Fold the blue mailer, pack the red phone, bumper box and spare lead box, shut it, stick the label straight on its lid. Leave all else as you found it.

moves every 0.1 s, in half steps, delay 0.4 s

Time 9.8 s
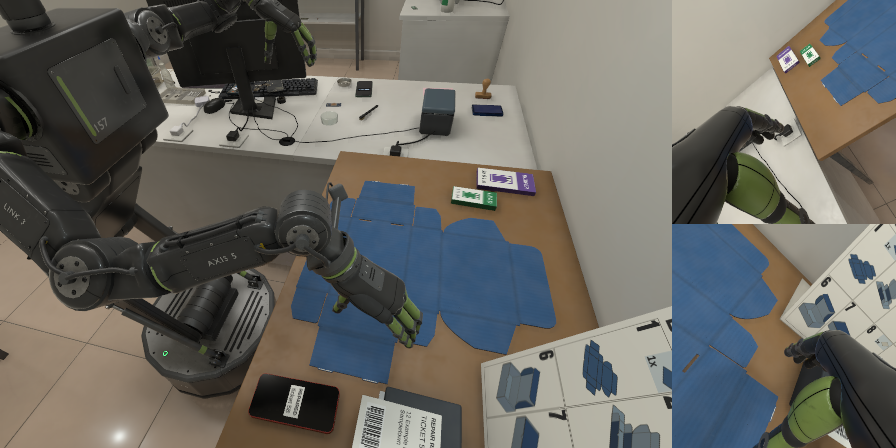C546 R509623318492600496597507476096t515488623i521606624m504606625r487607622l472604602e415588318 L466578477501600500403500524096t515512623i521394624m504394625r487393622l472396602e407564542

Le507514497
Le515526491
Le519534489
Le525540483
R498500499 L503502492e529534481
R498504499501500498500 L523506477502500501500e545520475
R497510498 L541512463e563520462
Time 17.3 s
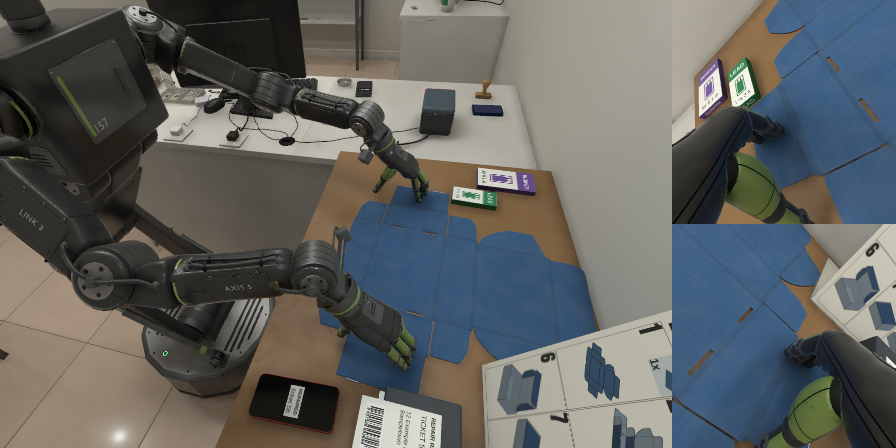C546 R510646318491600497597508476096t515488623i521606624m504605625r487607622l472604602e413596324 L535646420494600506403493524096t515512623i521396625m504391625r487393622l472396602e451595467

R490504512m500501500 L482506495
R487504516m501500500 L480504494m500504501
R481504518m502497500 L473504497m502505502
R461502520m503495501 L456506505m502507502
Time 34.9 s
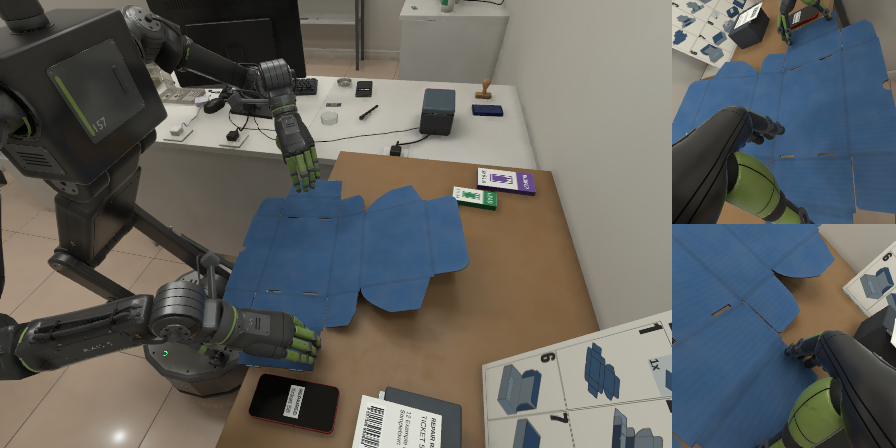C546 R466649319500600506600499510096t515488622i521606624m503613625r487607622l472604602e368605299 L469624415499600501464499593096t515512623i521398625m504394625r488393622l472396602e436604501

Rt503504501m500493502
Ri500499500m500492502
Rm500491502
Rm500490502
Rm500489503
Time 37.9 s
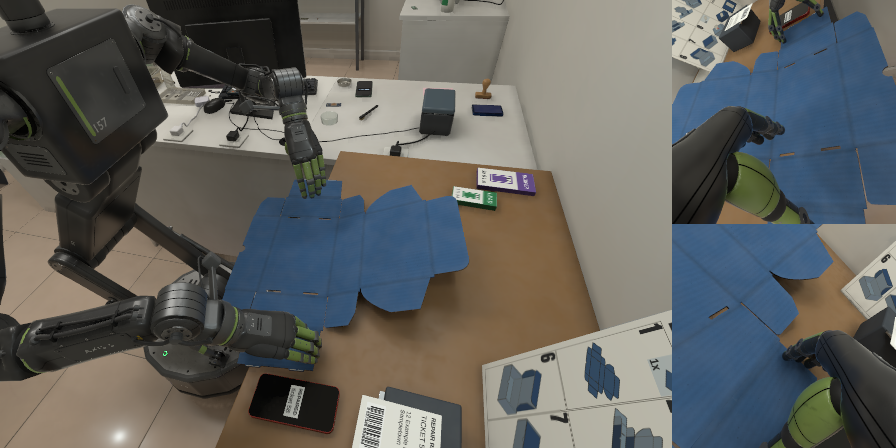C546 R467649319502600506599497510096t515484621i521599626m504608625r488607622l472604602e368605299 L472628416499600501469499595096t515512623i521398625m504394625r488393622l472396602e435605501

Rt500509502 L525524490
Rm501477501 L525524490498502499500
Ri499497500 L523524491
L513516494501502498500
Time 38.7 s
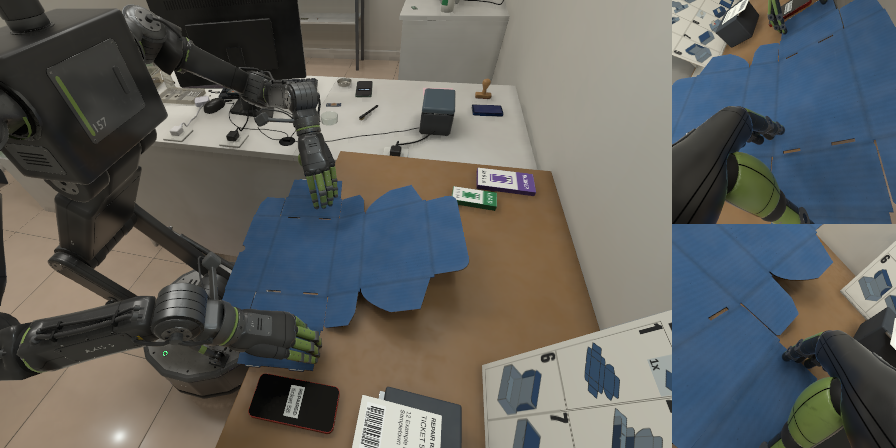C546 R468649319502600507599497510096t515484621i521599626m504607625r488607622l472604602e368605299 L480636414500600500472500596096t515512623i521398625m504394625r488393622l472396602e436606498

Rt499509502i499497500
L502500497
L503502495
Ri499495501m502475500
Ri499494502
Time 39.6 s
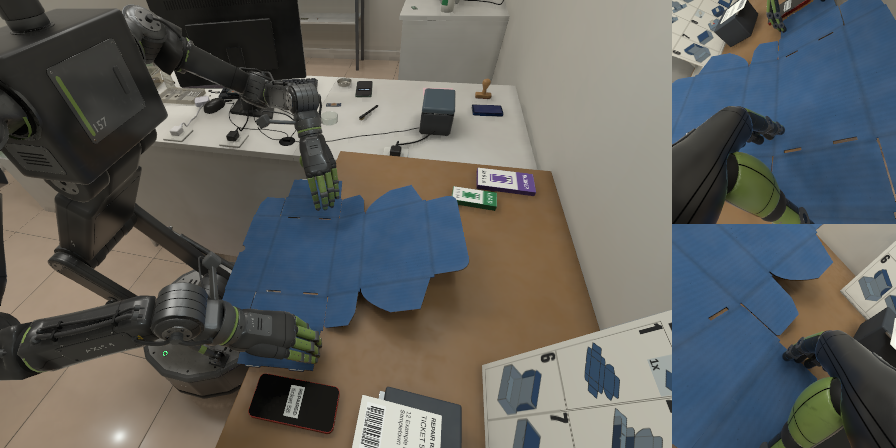C546 R468649319502600507599497510096t515484621i521599626m504607625r488607622l472604602e368605299 L480636414500600501472500596096t515512623i521398625m504394625r488393622l472396602e436606497

Ri499496501m502475500
Ri499495501
L499504497
Rm502474500 L499510497
L501514498
L501514498
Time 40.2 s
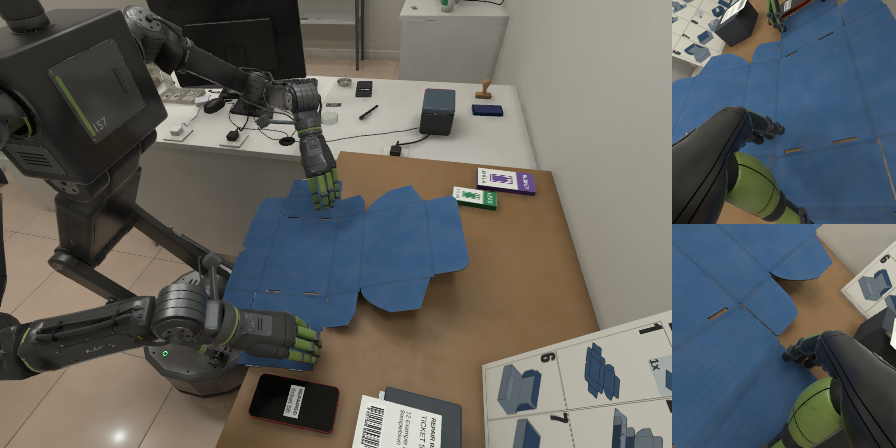C546 R468649319502600507599497510096t515484621i521598626m504607625r488607622l472604602e368605299 L480636414500600501472500596096t515512623i521398625m504394625r488393622l472396602e436606497

Ri499494501 L499512497
L501512496
L501514496
Rt498509502i499493501 L499514497
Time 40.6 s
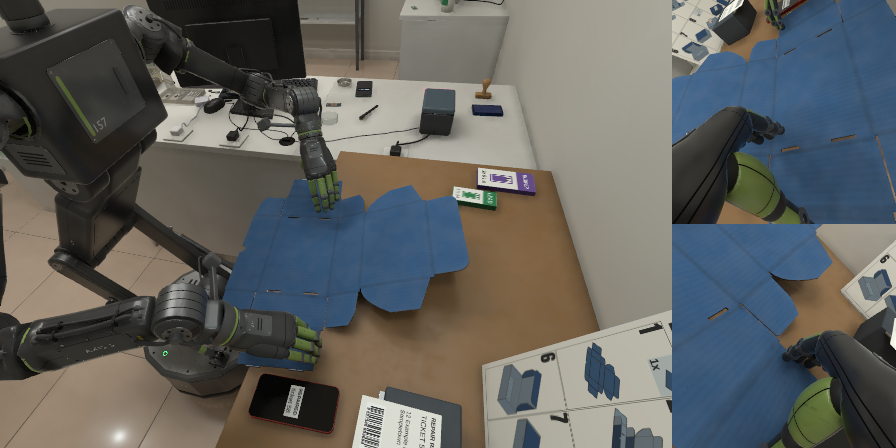C546 R468649319502600507599497510096t515484621i521598626m504607625r488607622l472604602e368605299 L480638414500600501472500596096t515512623i521398625m504394625r488393622l472396602e436607497

Ri499493502 L499512497
Ri499494501 L501512498
Ri499493501 L501514498
Ri499494501m503474500 L501514498
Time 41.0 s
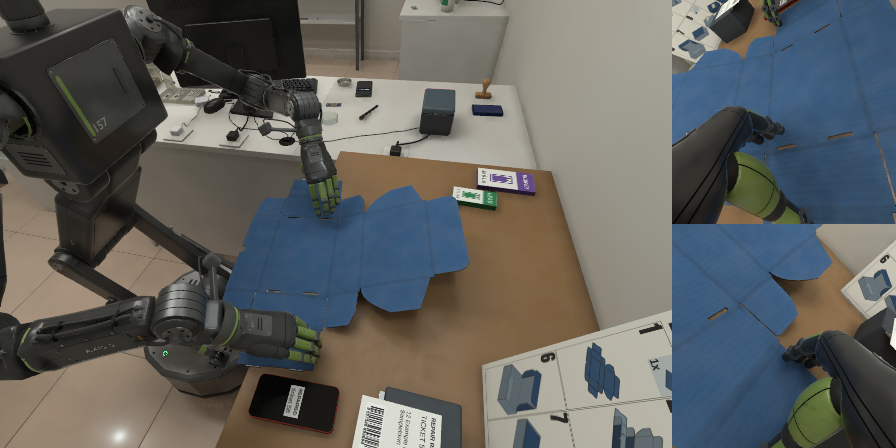C546 R468649319502600507599497510096t515484621i521598626m504607625r488607622l472604602e368605299 L480642413500600500472500596096t515512623i521398625m504394625r488393622l472396602e435608497

Ri499493501 L499512497
Ri499493502 L499512497
Rm502473500 L499514497
Ri499494501 L501514496
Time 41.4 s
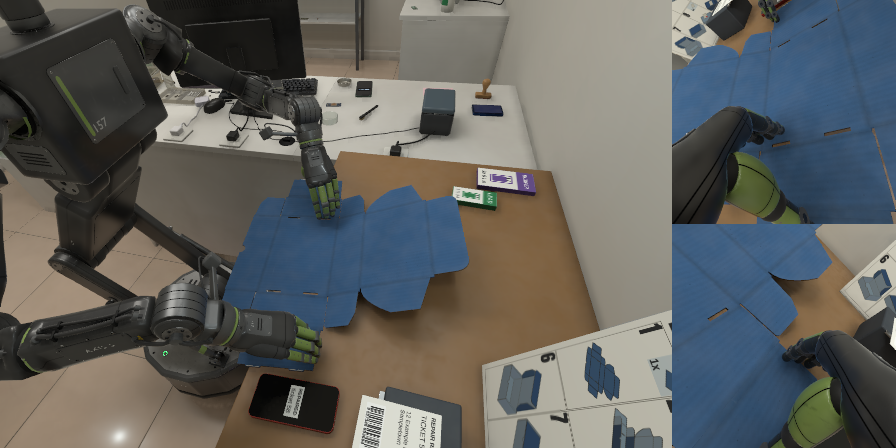C546 R468649319503600507600497509096t515484621i521598626m504607625r488607622l472604602e368605299 L480644414500600501472500596096t515512623i521398625m504394625r488393622l472396602e434609497

L499514497
Ri499496500 L498518499m500498500
L500518500
L500520500m500497501
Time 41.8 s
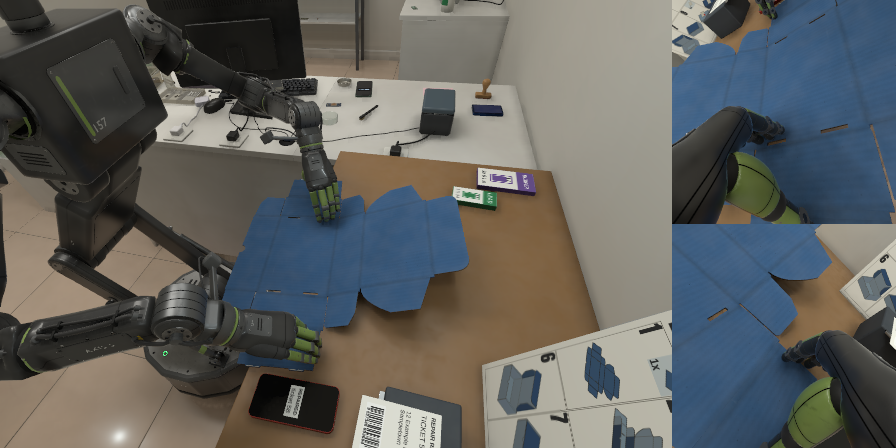C546 R468649319503600507600497509096t515484621i521598627m504607625r488607622l472604602e368605299 L480647413501600500472500596096t515512623i521398625m504395625r488393622l472396602e433610497

Ri499494502 L498520499
Ri499493502 L498522499m499496501
Ri499495501
Rm503472500 L498524499m499495501
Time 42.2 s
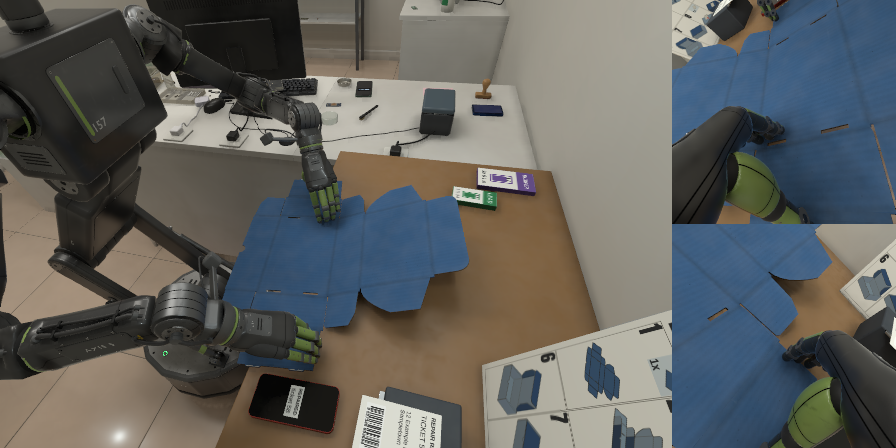C546 R468649319502600507600497509096t515484621i521598626m504607625r488607622l472604602e368605299 L481647413502600498472502596096t515513623i521398625m504395624r488393622l472396602e432610497

Ri499496500
Ri499497500 Lt500498501m499494502
Lm499493501
Ri499494502
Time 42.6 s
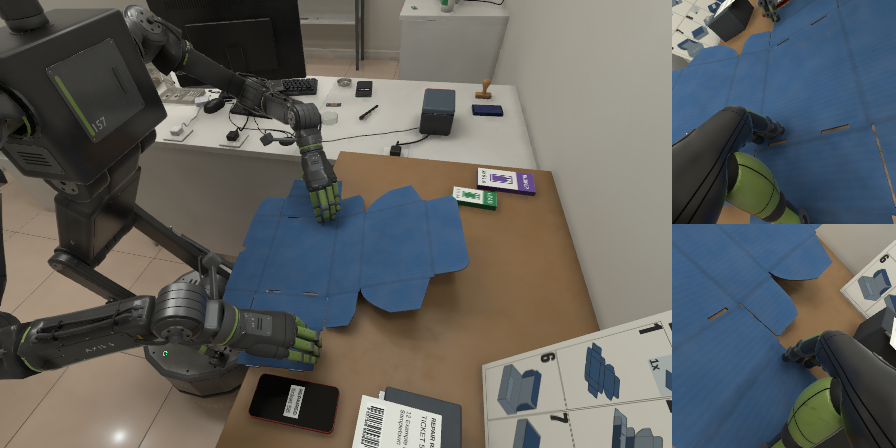C546 R468649319503600507600497509096t515484621i521598626m504607625r488607622l472604602e369605299 L481648413502600497472503596096t515513623i521398625m504396625r488393622l472396602e432610497

Ri499493502 Lt500498501m499492500
Ri499495501
Rm503471500 Lm498492500
Ri499496500 Lt501497501m498491500
hold
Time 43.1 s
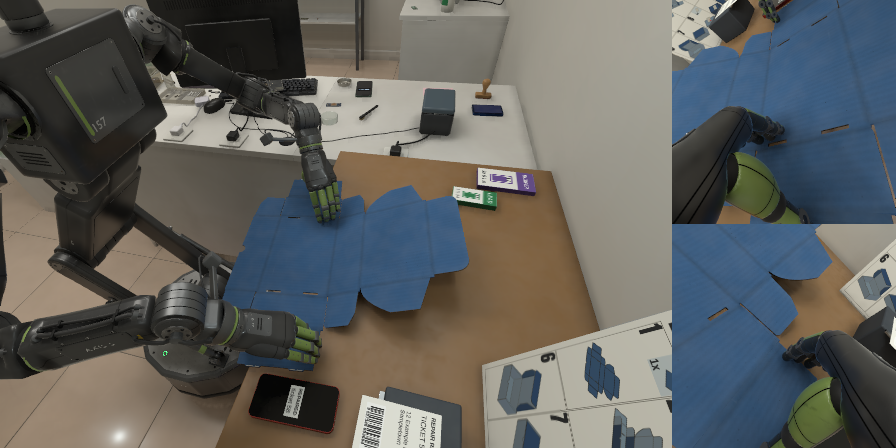C546 R468649319502600507600497509096t515484621i521599626m504607625r488607622l472604602e369605299 L480647413503600497472504596096t515513623i521397625m504396626r488393622l472396602e432610498

Ri499495501 Li500497499m498490500
Ri499493502
Ri499492502 L499524497
Ri499494501 Lm498491499
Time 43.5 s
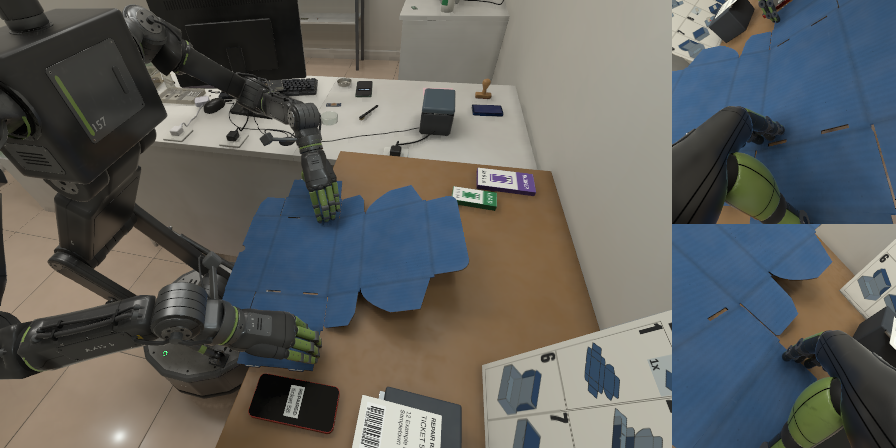C546 R468649319502600507600497509096t515484621i521599626m504607625r488607622l472604602e369605299 L480647413503600497472504596096t515513623i521397625m504396625r488393622l472396602e432610498

Rm502470500
Ri499495501
L498522499m499496500
Ri498494501 Lm500499500
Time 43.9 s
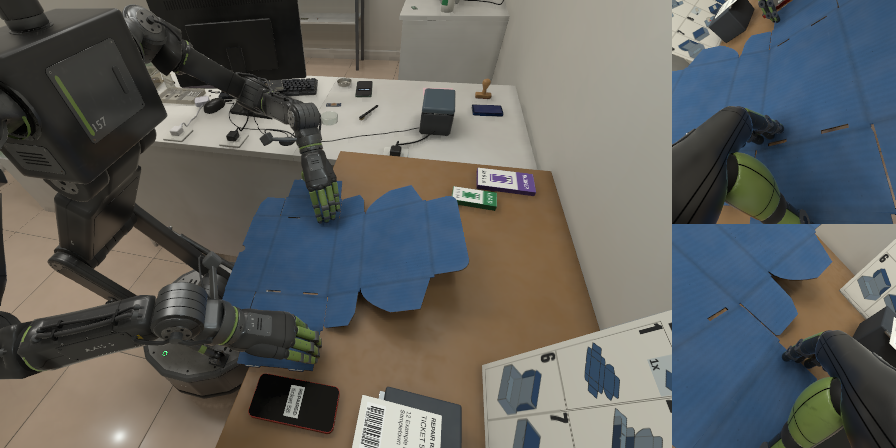C546 R468649319503600507600497509096t515484621i521598626m504607625r488607622l472604602e369605299 L480647413503600497472504596096t515513623i521395625m504393626r488393622l472396602e432610498

L498522499t500496501m500501500
L498524499m500502501
Lm500503501
Lm500504502
Rm503470499 Lm501506502
Lt501495502i500498500m501507503
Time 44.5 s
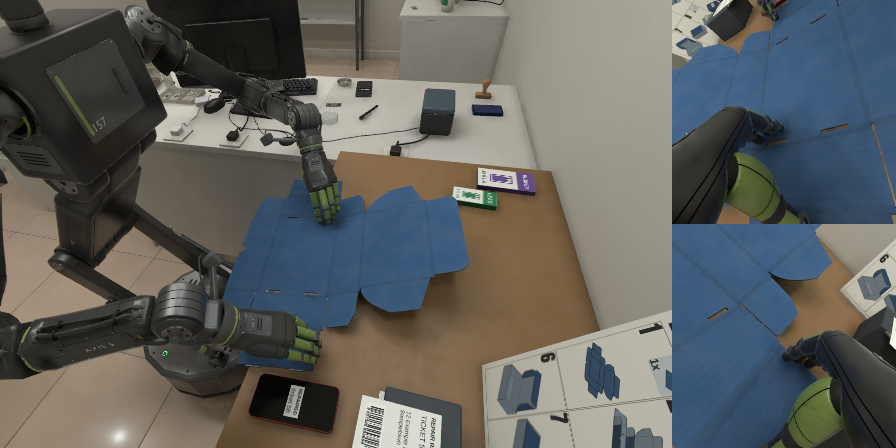C546 R468649319503600507600497509096t515484621i521598626m504607625r488607622l472604602e368605299 L481648413502600498472502596096t515513622i521395625m503387624r488393622l472396602e432610497

Ri499493501 L497526501t501494502m501508503
Lm501509503
Rm503469499 Lm501509502
Ri498492502 Lt500493502m501510502
Ri498491502 L496524502i500501501m501511503
Ri498493501 L496524502t500492502m501512503
Lt500491502m501513503
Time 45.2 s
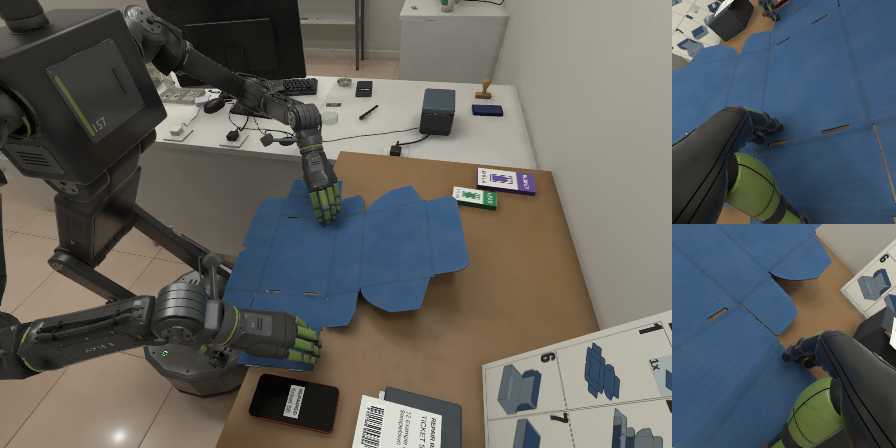C546 R468649319502600507600497509096t515484621i521598626m504607625r488607622l472604602e369605299 L481648413503600498472503596096t515514622i521394624m504388624r488393622l472396602e432610497

Ri498494501 L496526502t500491503m501514503
Ri498493501 Lt500490503m501515503
Lt500489503m501516503
Lt500488503
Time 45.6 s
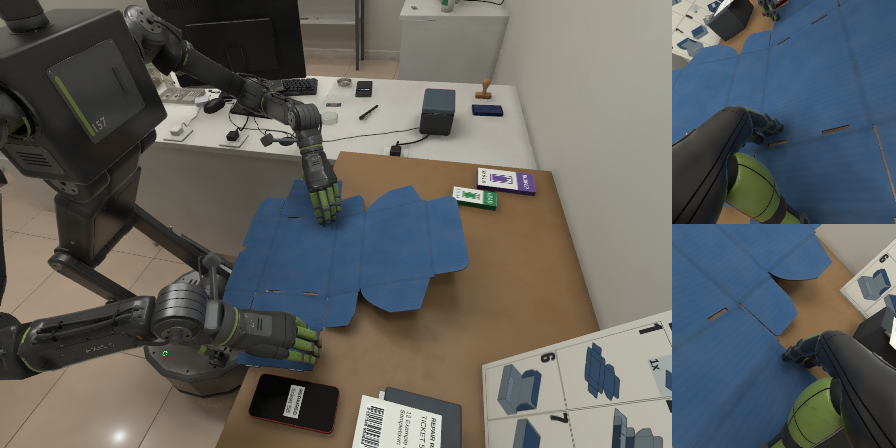C546 R468649319503600507600497509096t515484621i521598626m504607625r488607622l472604602e368605299 L481648413502600498472503596096t515514622i521394624m504389624r488393622l472396602e432610497

Ri498492502 Lm501517503
Lt500487504m501518504
Ri498493501 Lm501519504
Ri498494501 Lt500486504m501520504
Ri498495501 Lm501520503
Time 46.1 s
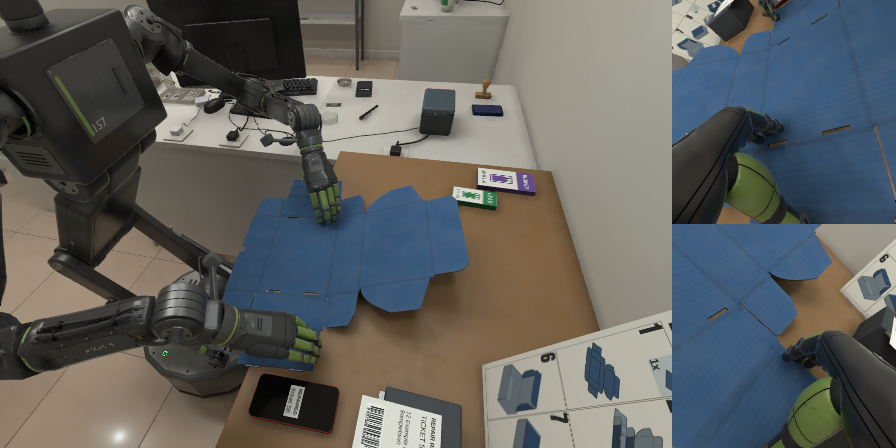C546 R468649319503600507600497509096t515484621i521598626m504607625r488607622l472604602e369605299 L481648413502600498472503596096t515514622i521395624m504389624r488393622l472396602e432610497

Rm502468499 Lm501520503
Lm501521503
Ri498496500 Lm501522502
hold
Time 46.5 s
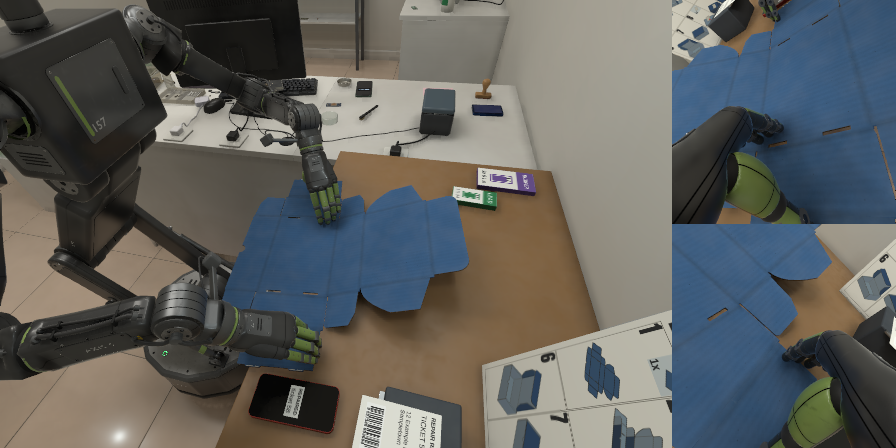C546 R468649319503600507600497509096t515484621i521598626m504607625r488607622l472604602e368605299 L481648413503600497472503596096t515512623i521395624m504390625r488393622l472396602e432610497

Ri498497500 Lm501523502
Ri498496501
hold
hold
Lm501521502
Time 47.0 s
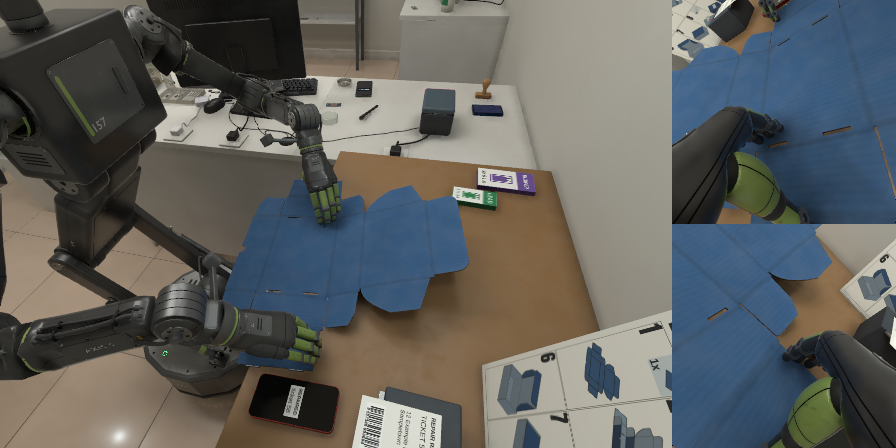C546 R468649319503600507600497509096t515484621i521598626m504607625r488607622l472604602e369605299 L481648412503600497472503596096t515512623i521395624m504393625r488393622l472396602e432610497

Rm503468499
Lm501520503
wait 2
Rt498509502 L497510508507500507500
L496492509509500508500t501490503
Ri498497500 L500476507m501514501
Rm503468499 L502464504507500504500t500506499m500502500
L503456499t500510498m499486499
L501454498503500502500t500510497m499483498
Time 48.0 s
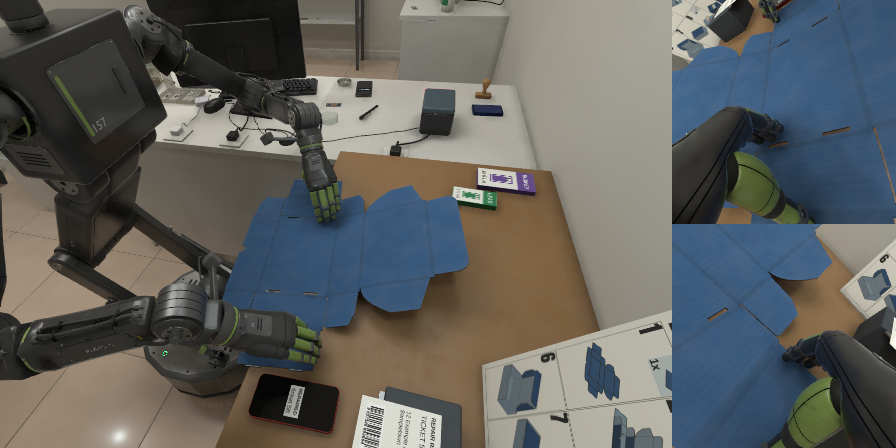C546 R468649319503600507600497509096t515484621i521598626m504607625r488607622l472604602e368605299 L480647413501600498472502596090t515504625i521395624m505403627r488393622l472396602e432610497

Ri498496501 L494450501m499487498
R482544502 L489444502502496501500
Ri498495501 L475432502502490501500m500497499
L465422503502482501500
